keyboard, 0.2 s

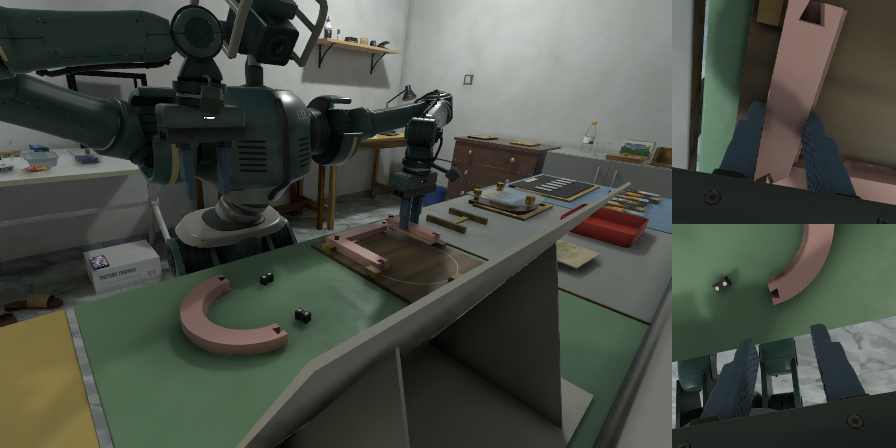R -188 153 513, 0 100 0, -75 0 -66, 41. L 192 285 772, 0 100 0, -75 0 -66, 29. Base. Camera 337, 2 36 93, 100 -6 0

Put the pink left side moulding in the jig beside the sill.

L> a1 f6 w1 x11
